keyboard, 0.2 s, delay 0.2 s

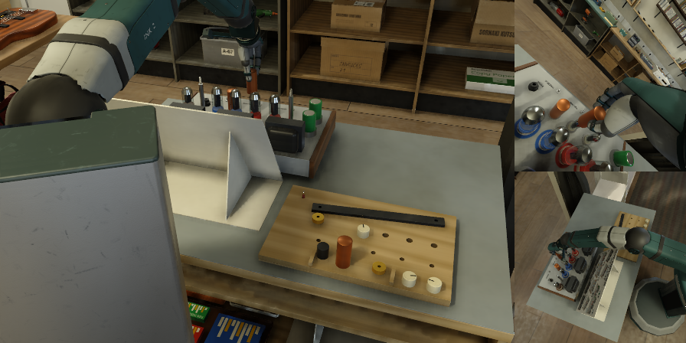R -34 576 1245, 0 100 0, 29 0 96, 23, tips 15 28 124, 23 66 125, 7 67 125. Base. Camera 767, -2 59 81, 100 3 0

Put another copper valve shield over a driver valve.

> a1 f20 w1 x15
